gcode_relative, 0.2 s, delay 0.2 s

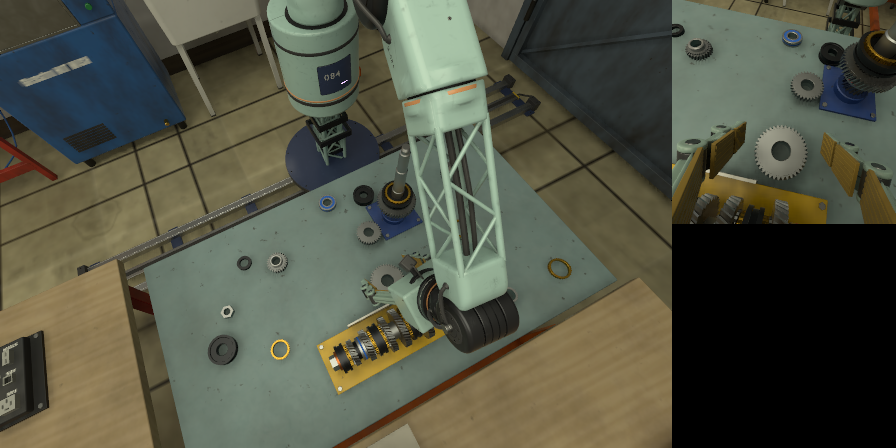R 822 -200 827, -54 -4 -84, -9 100 0, 112. Camera 1006 -376 1618, -42 14 -90, 45 89 -7

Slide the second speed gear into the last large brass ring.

G91 G1 X-0.8 Y0.3 Z-7.3
